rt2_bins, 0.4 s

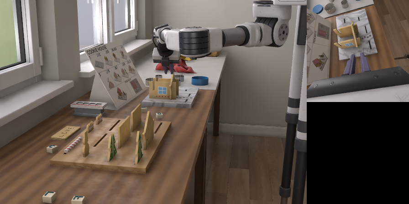R 646 -194 176, 1 -62 -79, -100 -1 0, 16. Base. Camera 327 1552 511, 21 -94 -26, -98 -22 0

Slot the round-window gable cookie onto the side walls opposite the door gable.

0 124 204 128 125 128 127 219 128 128 128
